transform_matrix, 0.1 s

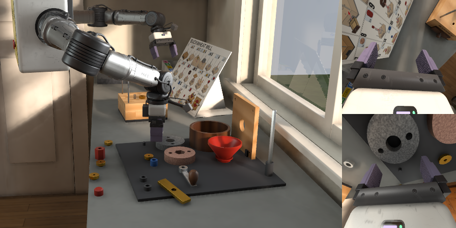R 317 -448 58, -1 0 -100, -36 -93 0, 94. L 562 164 201, 12 -46 -88, -96 -26 0, 94. Base. Camera -142 -1784 563, 34 89 -30, 94 -35 2
right matrix: 0.935 -0.355 -0.007 0.317 -0.355 -0.935 -0.002 -0.448 -0.006 0.004 -1.000 0.058; gripper: 0.094
left matrix: 0.232 -0.965 0.125 0.562 -0.846 -0.263 -0.464 0.164 0.481 0.002 -0.877 0.201; gripper: 0.094
base: 0.000 0.000 0.000

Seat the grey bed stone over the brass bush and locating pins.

right matrix: 0.935 -0.355 -0.001 0.323 -0.355 -0.935 0.004 -0.448 -0.002 -0.004 -1.000 0.037
left matrix: 0.232 -0.965 0.124 0.562 -0.846 -0.263 -0.464 0.164 0.481 0.003 -0.877 0.201
